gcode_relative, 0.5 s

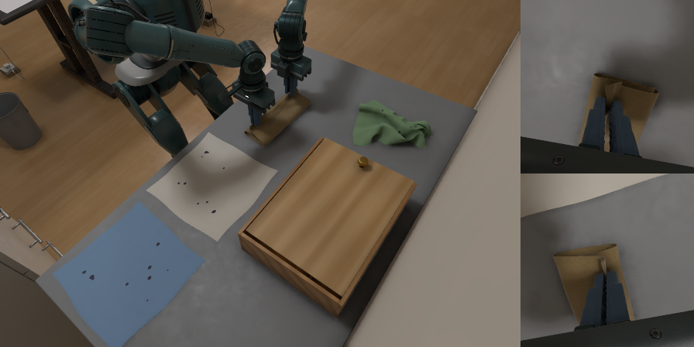R 452 -82 43, -1 1 -100, -100 3 1, 2. L 458 77 42, 0 0 -100, 100 -1 0, 7. Base. Camera 933 -595 739, -41 43 -80, 78 62 -6

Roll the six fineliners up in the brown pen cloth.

T1 G91 G1 X-0.3 Y-0.1 Z-2.0 A-0.1 B0.2 C0.0 S0.0
T2 G91 G1 X-1.4 Y0.1 Z-2.1 A-0.1 B0.2 C0.0 S7.6
